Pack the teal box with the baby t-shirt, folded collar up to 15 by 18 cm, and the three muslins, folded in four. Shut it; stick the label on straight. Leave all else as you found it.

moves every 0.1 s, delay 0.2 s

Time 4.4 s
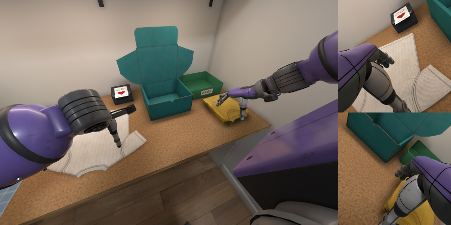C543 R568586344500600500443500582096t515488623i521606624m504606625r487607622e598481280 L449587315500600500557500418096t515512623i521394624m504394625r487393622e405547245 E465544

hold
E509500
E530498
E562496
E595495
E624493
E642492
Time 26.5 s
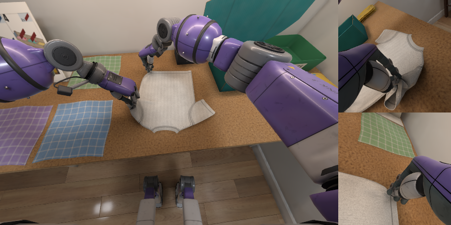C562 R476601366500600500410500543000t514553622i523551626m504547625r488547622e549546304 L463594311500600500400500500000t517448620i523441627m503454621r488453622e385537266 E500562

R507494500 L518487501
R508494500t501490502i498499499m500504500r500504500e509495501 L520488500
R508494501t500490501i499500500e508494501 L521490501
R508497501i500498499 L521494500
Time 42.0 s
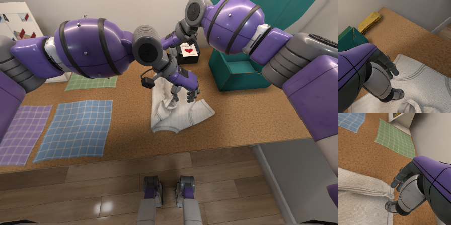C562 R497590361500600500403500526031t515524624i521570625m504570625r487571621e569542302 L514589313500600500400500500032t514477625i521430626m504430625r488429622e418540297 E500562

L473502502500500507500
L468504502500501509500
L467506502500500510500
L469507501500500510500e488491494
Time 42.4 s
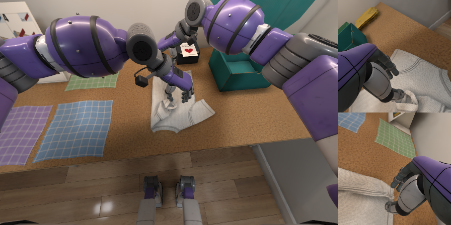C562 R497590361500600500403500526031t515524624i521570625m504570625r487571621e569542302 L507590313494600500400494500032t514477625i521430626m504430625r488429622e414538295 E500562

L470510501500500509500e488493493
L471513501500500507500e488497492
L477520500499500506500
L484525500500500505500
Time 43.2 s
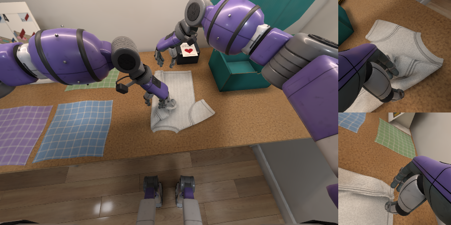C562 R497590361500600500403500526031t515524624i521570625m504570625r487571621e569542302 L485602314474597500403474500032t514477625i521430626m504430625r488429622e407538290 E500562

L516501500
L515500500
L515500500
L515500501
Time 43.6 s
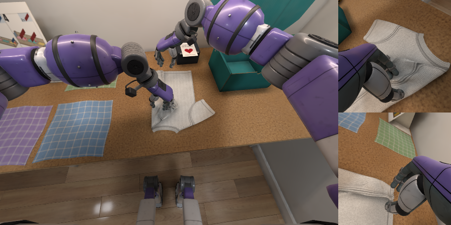C562 R497590361500600500403500526031t515524624i521570625m504570625r487571621e569542302 L491605314474597500403474500032t514477625i521430626m504430625r488429622e411540293 E500562

L515501501
L515501500
L515501500e513498507
L515500500
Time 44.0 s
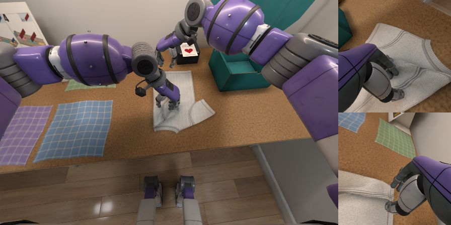C562 R497590361500600500403500526031t515524624i521570625m504570625r487571621e569542302 L497605314474597500403474500032t514477625i521430626m504430625r488429622e416541296 E500562

L515500500
L514500500
L509500500
hold
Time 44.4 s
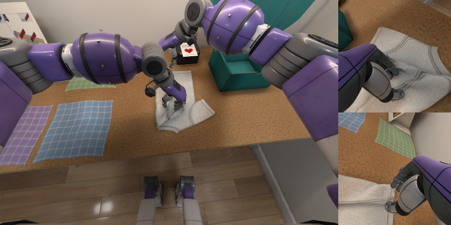C562 R497590361500600500403500526031t515524624i521570625m504570625r487571621e569542302 L503605314474597500403474500031t514477625i521430626m504430625r488430622e422541298 E500562

hold
hold
L506493500500498499500t501502500i500498500m500498501r500498500
L512486501500496498500
L518482501500495497500
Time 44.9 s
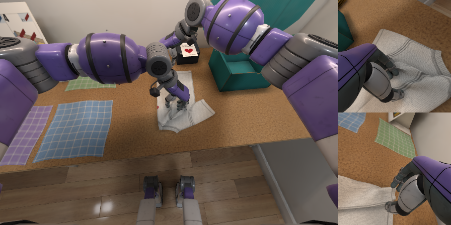C562 R497590361500600500403500526031t515524624i521570625m504570625r487571621e569542302 L505605314474597500403474500031t514477625i521430626m504430625r488429622e424541299 E500562

L522484500500493496500m500499500
L526490499501490494500
L527497498501487493500
L529500498502485493500
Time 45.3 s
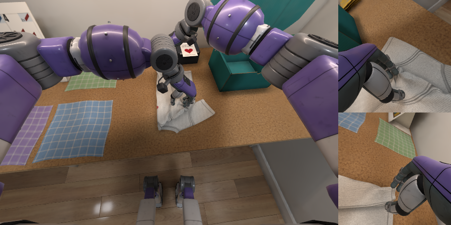C562 R497590361500600500403500526031t515524624i521570625m504570625r487571621e569542302 L513599314478598498403478492035t515478625i521428626m504428626r488428622e427540301 E500562

L530501498502485493500e516506503
L532501497502485493500
L531502497502485493500
L529506498502486494500
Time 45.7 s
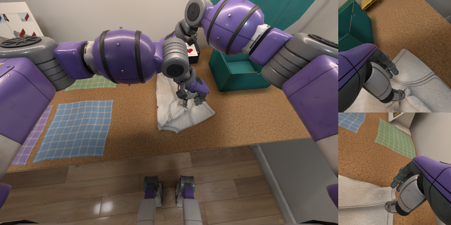C562 R497590361500600500403500526031t515524624i521570625m504570625r487571621e569542302 L525598314488599497405488472035t515478625i521428626m504428626r488428622e433543302 E500562

L527510498502488495500
L522511499502491496500
L515509499502493497500
L507506500
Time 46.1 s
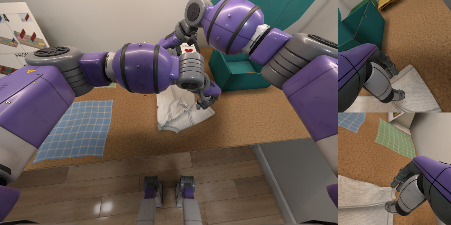C562 R497590361500600500403500526031t515524624i521570625m504570625r487571621e569542302 L538601313497600498412497453035t515478625i521428626m504428626r488428622e442549302 E500562

hold
L500500500
hold
L499499500500501500500
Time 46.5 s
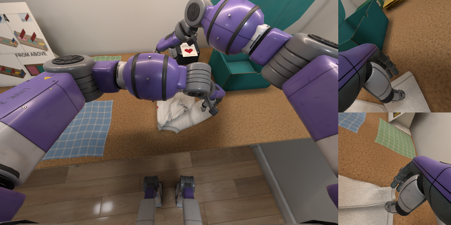C562 R497590361500600500403500526031t515524624i521570625m504570625r487571621e569542302 L542603313500600500415500448035t515478625i521428626m504428626r488428622e446552301 E500562

L493494500500504500500
L487489499500508500500
L480486499500512500500
L475485500500515500500e472481501
L472490500500515500500e472482499
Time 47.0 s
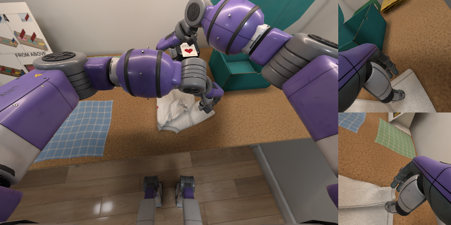C562 R497590361500600500403500526031t515524624i521570625m504570625r487571621e569542302 L539600312500600500411500455035t515478625i521428626m504428626r488428622e442550302 E500562

L470496500500515500500
L470500500499515500500
L470501500499515500500
L475502500500512500500
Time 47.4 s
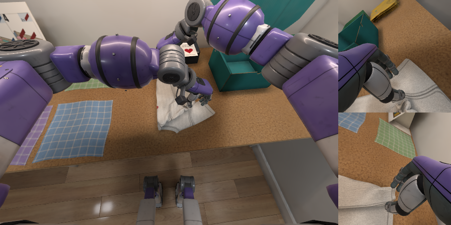C562 R497590361500600500403500526031t515524624i521570625m504570625r487571621e569542302 L527597312500600501403501476035t515478625i521428626m504428626r488428622e430543301 E500562

L482502500500508501500
L491501500
L497500501500501500500
hold
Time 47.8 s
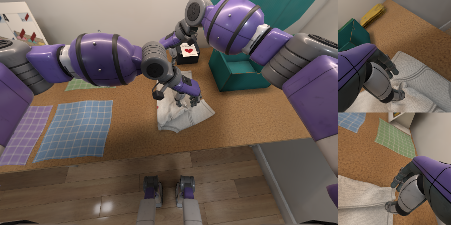C562 R497590361500600500403500526031t515524624i521570625m504570625r487571621e569542302 L517597312500600500400500491035t515478625i521428626m504428626r488428622e421542298 E500562

hold
L501503500
L501506500
L501509500
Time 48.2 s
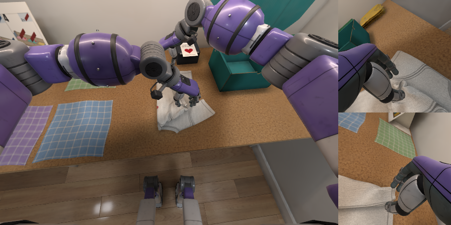C562 R497590361500600500403500526031t515524624i521570625m504570625r487571621e569542302 L517597312500600500400500491035t515478625i521428626m504428626r488428622e420542298 E500562

L501510501
L501510501
L501510500
L501510500
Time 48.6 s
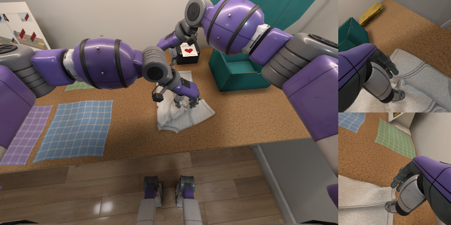C562 R497590361500600500403500526031t515524624i521570625m504570625r487571621e569542302 L517601313500600500400500491035t515478625i521428626m504428626r488428622e421544297 E500562

L501511500
L500509501
L500506501
hold
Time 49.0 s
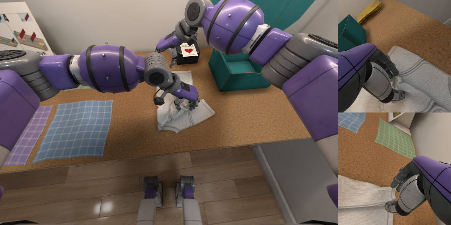C562 R497590361500600500403500526031t515524624i521570625m504570625r487571621e569542302 L518605313500600500400500491035t515478625i521428626m504428626r488428622e422546297 E500562

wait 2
Lt500498500i500502500m500502500r500502500
L500500500
Lt500497500m500501500r500505500
Lt500492498i500504499m500502499r500506500
Lt500487497i500507499m500504499
